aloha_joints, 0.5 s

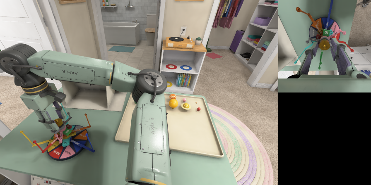R joints 15 102 -72 104 -73 104 -162, 591 287 149, 0 0 -100, -96 27 0, 40. Torso joints 539. Base. Camera 242 -6 532, 79 -6 -61, -7 -100 0
[0.268, 1.789, -1.252, 1.809, -1.276, 1.823, -2.826, 0.33, 0.539, 0.000, 0.000, 0.000]

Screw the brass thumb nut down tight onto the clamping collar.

[0.268, 1.789, -1.252, 1.809, -1.276, 1.823, -2.824, 0.18, 0.539, 0.000, 0.000, 0.000]
